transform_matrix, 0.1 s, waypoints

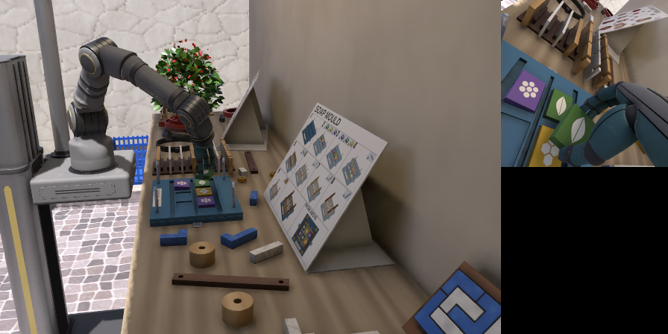R 393 -241 83, 1 -1 -100, 38 93 0, 49, tips 12 9 105, 18 70 105, 3 70 106. Base. Camera 306 -1426 490, 17 93 -32, 98 -18 0
matrix: -0.927 0.376 0.006 0.393 0.376 0.927 -0.006 -0.241 -0.007 -0.003 -1.000 0.083; gripper: 0.049; thumb: 0.012 0.009 0.105; index: 0.018 0.070 0.105; middle: 0.003 0.070 0.106
base: 0.000 0.000 0.000

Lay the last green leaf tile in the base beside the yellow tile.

matrix: -0.994 0.111 0.006 0.348 0.111 0.994 -0.002 -0.254 -0.006 -0.001 -1.000 0.073; gripper: 0.034; thumb: 0.013 0.026 0.102; index: 0.018 0.059 0.105; middle: 0.003 0.063 0.104
